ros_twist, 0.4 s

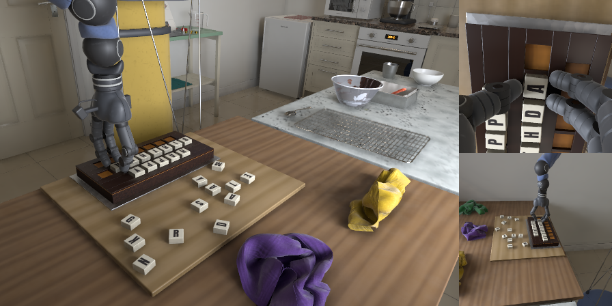R 606 -385 69, 1 0 -100, -98 -19 -1, 30, tips 0 -27 177, 15 26 178, -15 25 178. Base. Camera 1334 -627 475, -69 56 -46, 61 79 4

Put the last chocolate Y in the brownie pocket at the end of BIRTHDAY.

twist: {linear: {x: 0.031, y: 0.037, z: 0.079}, angular: {x: 0.01, y: 0.00, z: 0.36}}
gripper: {position: 0.034}
thumb: {thumb_x: 0.000, thumb_y: -0.003, thumb_z: 0.000}
index: {index_x: 0.000, index_y: 0.005, index_z: 0.000}
middle: {middle_x: 0.000, middle_y: 0.005, middle_z: 0.001}
cmd_vel: {linear: {x: 0.000, y: 0.000}, angular: {z: 0.000}}
